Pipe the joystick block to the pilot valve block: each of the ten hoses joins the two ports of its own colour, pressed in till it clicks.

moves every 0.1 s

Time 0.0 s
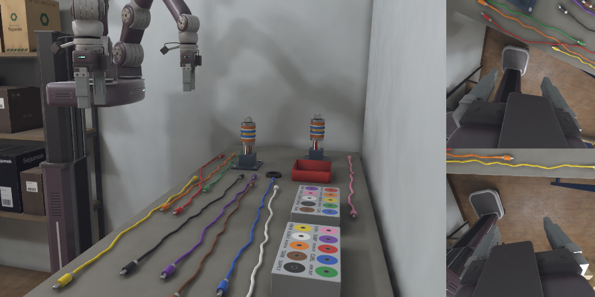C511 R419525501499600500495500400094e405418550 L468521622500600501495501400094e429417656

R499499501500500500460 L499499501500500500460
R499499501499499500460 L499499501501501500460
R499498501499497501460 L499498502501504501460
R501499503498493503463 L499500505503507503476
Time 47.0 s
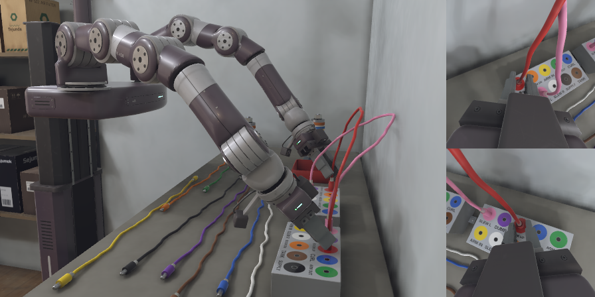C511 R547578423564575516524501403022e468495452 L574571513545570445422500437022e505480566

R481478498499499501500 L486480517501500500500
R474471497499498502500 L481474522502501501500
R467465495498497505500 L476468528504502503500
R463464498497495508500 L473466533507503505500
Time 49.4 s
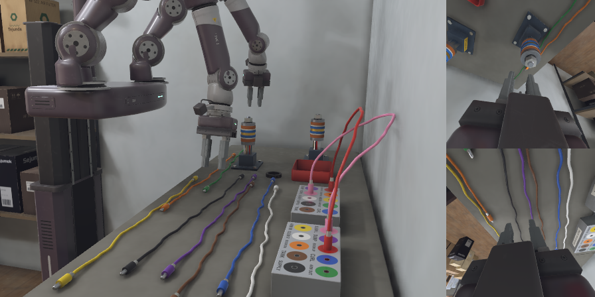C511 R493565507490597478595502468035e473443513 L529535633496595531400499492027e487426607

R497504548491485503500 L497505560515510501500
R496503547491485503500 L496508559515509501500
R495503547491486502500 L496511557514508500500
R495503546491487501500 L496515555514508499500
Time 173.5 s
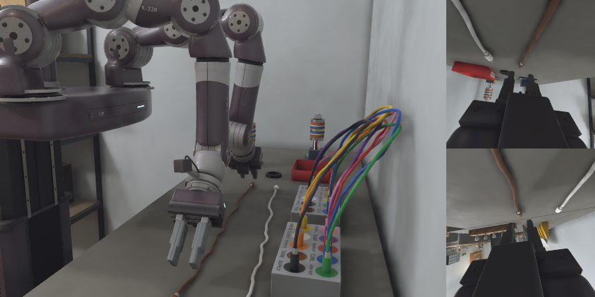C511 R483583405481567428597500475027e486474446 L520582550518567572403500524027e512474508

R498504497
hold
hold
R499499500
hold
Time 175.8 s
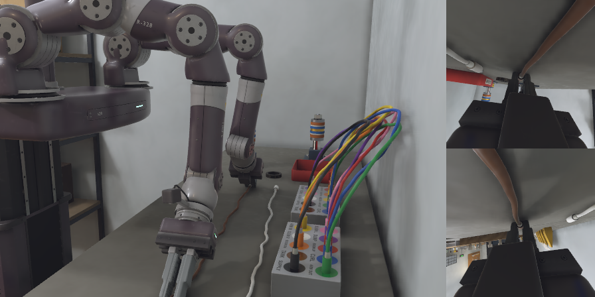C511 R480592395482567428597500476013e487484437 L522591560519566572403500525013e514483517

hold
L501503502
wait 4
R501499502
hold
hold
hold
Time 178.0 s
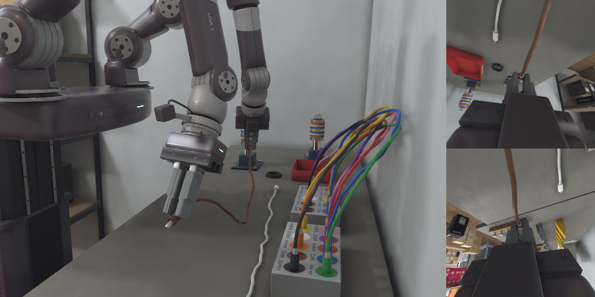C511 R482559404475589462586503449012e474442429 L520559548496589546400497498013e502441522

R503497506512513492500 L499496480485487499500
R503498506512513491500 L498497479485487498500
R503498506511513490500 L497497479485487497500
R503498506511513490500 L497497478485487496500
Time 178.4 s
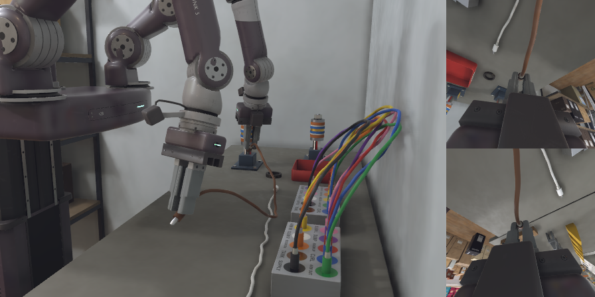C511 R484558406482597482576502434012e470437423 L519557539493596526402498480013e499437525

R503497506510513489500 L497496477485487495500
R503497506510513489500 L497496476485487495500
R503496507510513488500 L497496476485488494500
R504496507510512488500 L496495476485488494500
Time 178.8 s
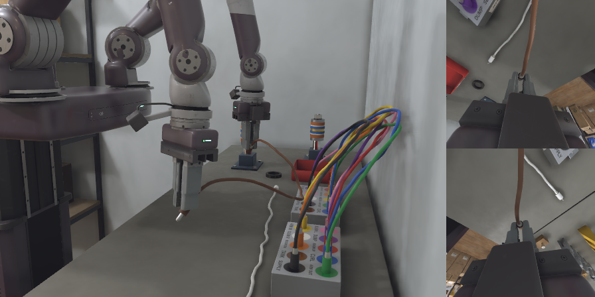C511 R486557409496600498562501421012e466433418 L518556529498600504407499463013e496433527

R504496506508510488500 L496495478487489494500
R504496505507509489500 L497495480488491494500
R503495505507509489500 L497495481489492494500
R505495504506509489500 L498495481489491494500
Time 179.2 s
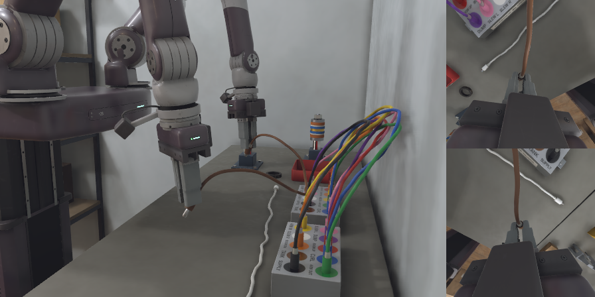C511 R487555410511599507550500414012e460432415 L517554521506599488413500451013e493431528

R506495504506508488500 L498494481489491494500
R507494504507509487500 L500494478488491493500
R509493504508510486500 L502493475487491492500
R513493503508510486500 L506492471486490492500
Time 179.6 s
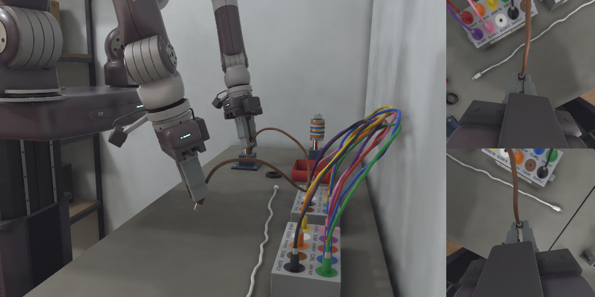C511 R491553412530594514538501408012e449434416 L518552511519595473421499439012e487431527

R519493502508510486500 L511492467485490492500
R528494500508510487500 L520493463486490493500
R538496498508509490500 L530495460488492495500
R544504500506506492500 L536503458490494496500
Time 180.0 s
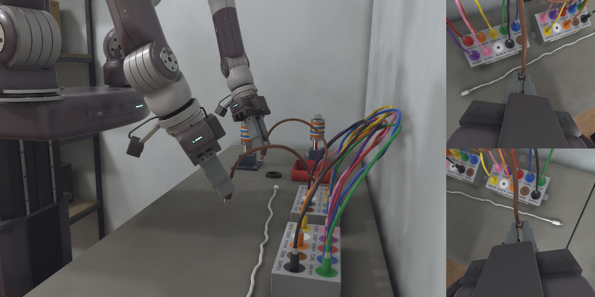C511 R504552412547586518526506404012e446440417 L527550496531587461429493430012e485434523

R547514503504504493500 L538513460493496496500
R545523506501503493500 L536522464495498494500
R543528508499502492500 L533528467496499493500
R536530509498501491500 L527530473497499492500
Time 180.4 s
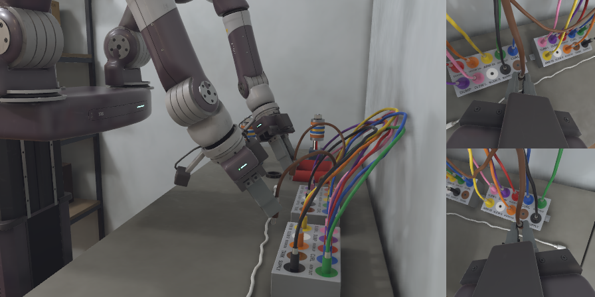C511 R523562414556581518523505403012e455454417 L543560481538581456430494428012e493447514

R529530508497500491500 L521530479497500491500
R520525505497500492500 L515525485498500491500
R512520503498500493500 L510519490498500493500
R505512502 L504511495499500495500
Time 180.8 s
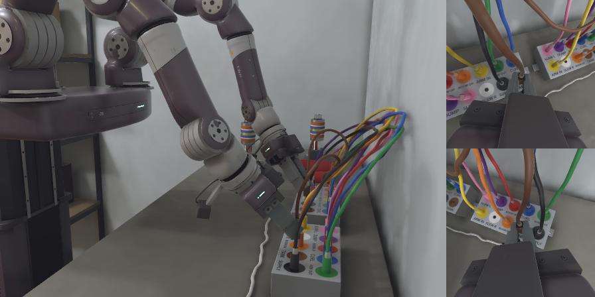C511 R531572416564575516524500403012e457469419 L549570475547575454430499428012e496461510

hold
L499500500
hold
hold
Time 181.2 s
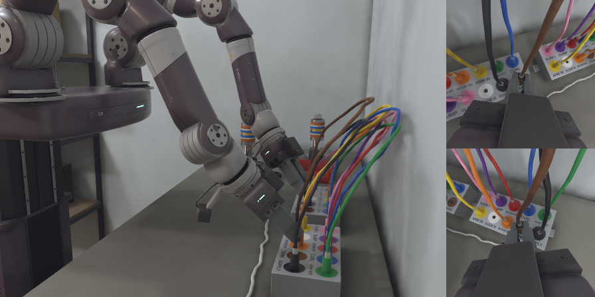C511 R531573416565575516524500403012e457471419 L549571475548575454430500428012e496463510

hold
hold
R499500500
hold
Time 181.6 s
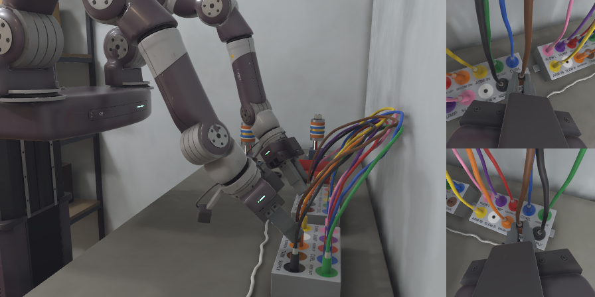C511 R531573416564575516524500403012e458471419 L549571475548575454430500428012e496463510

R499499501500500499500
R499499501
hold
hold
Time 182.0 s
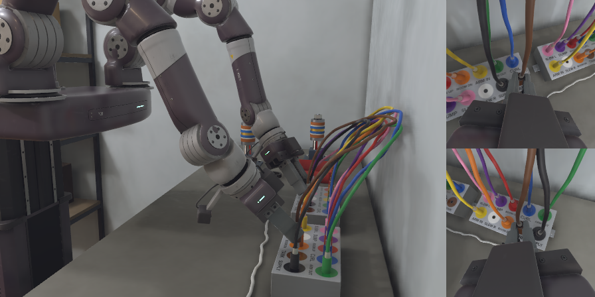C511 R531573416565574516524500403012e457472419 L549571475548575454430500428012e496463510

R499502500500500501500 L500502500
R500505500500500502500 L500505500500500501500
R500505501 L500505500
R499504501500500501500 L499504500
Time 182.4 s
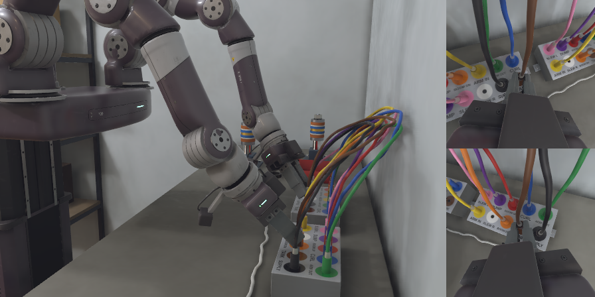C511 R532575416563576516524500403012e459473419 L549573475547575454430500428012e497465510

R499503500 L499503500
R499504500 L499503501
R499504500 L499503501
R499503500 L499504500
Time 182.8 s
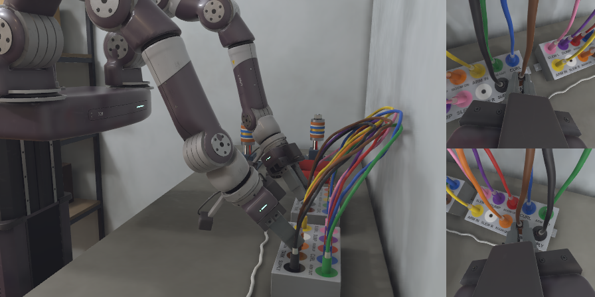C511 R532577416563576516524500403012e459474419 L549575475547575454430500428012e497466509

R499503501 L499504500
R499503501 L498503501
hold
hold
hold
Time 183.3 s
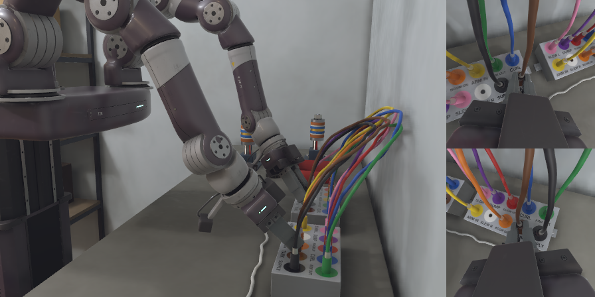C511 R532578416564575516524500403012e459475419 L549576475548575454430500428012e497468509

R498506501500500501500 L498505501501500502500
R497509501500500502500 L497509501
R497512501500500503500 L497512501502500502500
R496513501500500504500 L496513501502500503500
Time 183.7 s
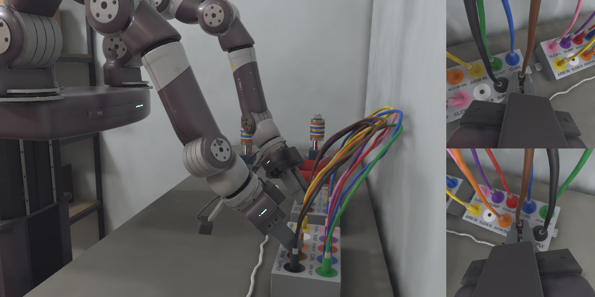C511 R532579416564576516524501403012e460476419 L549577475547575454430500428012e498469509

R496515501 L496514501
R496517502 L496516501
R496517502499500505500 L496516501503500504500
R496517502 L497514500
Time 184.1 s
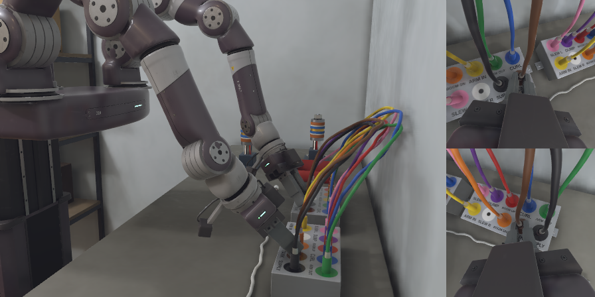C511 R531580416563576516524500403013e460478419 L549578475547575454430500428012e498471509

hold
hold
hold
hold
R497506501500500502500
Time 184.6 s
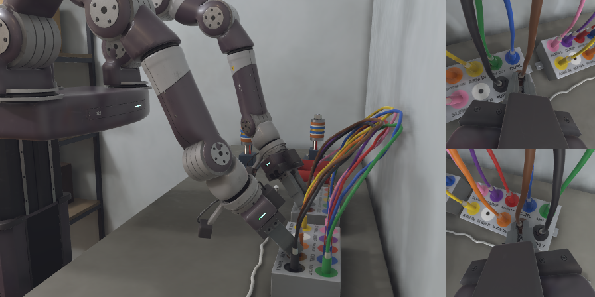C511 R531581416563576515524500403012e460478419 L549578475547575454430500428012e498471509

R499500500501500501510
R499499500501500501507
hold
hold
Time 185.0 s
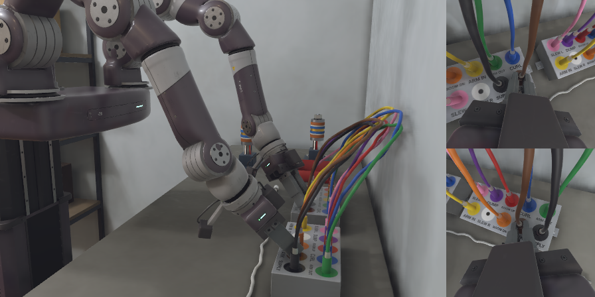C511 R531581416563576516524501403012e460478419 L549579475547576454430500428012e498470509

hold
R499499501500500500500
R500498501
R505492501
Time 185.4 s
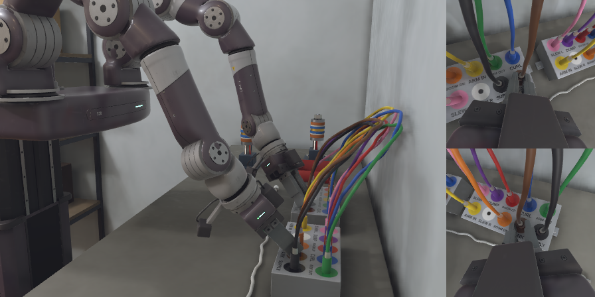C511 R531580416563576516524501403019e459478419 L549579475547576454430500428012e498470509

R508485502
R509484502
R507487502
R505492501
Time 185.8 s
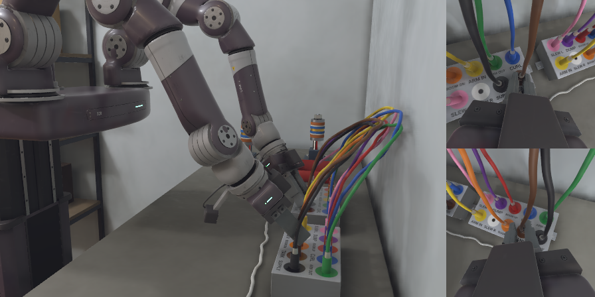C511 R534574417563576516524501403019e460473419 L549579475547576454430500428012e498470509

hold
hold
hold
R500500500500500500481
hold
